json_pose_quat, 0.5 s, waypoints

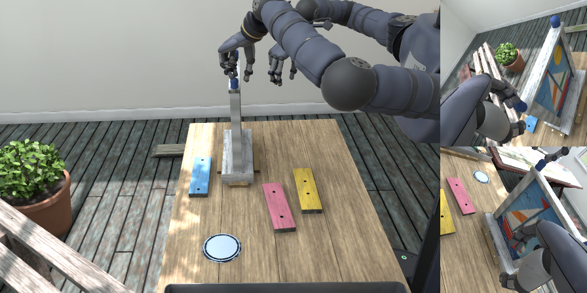R 430 -209 262, 0 0 -100, 74 67 0, 47, tips 15 16 124, 24 78 126, 6 78 125, -10 40 66, -21 39 60. L 567 0 363, 0 -1 -100, -79 61 0, 29, tips 15 -25 124, 24 -69 126, 6 -68 125, -10 -40 66, -21 -39 60. Base. Camera 524 1024 779, 9 -84 -53, -100 -7 -5
{"right": {"position": [0.430, -0.209, 0.262], "rotation": [0.000, -0.406, -0.914, 0.001], "gripper": 0.047, "thumb": [0.015, 0.016, 0.124], "index": [0.024, 0.078, 0.126], "middle": [0.006, 0.078, 0.125], "ring": [-0.010, 0.040, 0.066], "little": [-0.021, 0.039, 0.060]}, "left": {"position": [0.567, 0.000, 0.363], "rotation": [0.002, 0.441, -0.898, 0.003], "gripper": 0.029, "thumb": [0.015, -0.025, 0.124], "index": [0.024, -0.069, 0.126], "middle": [0.006, -0.068, 0.125], "ring": [-0.010, -0.040, 0.066], "little": [-0.021, -0.039, 0.060]}, "base": [0.000, 0.000, 0.000]}

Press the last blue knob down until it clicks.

{"right": {"position": [0.430, -0.210, 0.261], "gripper": 0.048, "index": [0.024, 0.077, 0.125], "middle": [0.006, 0.079, 0.126], "ring": [-0.010, 0.040, 0.065]}, "left": {"position": [0.567, 0.000, 0.342], "rotation": [0.002, 0.441, -0.898, 0.000], "ring": [-0.010, -0.040, 0.065]}}
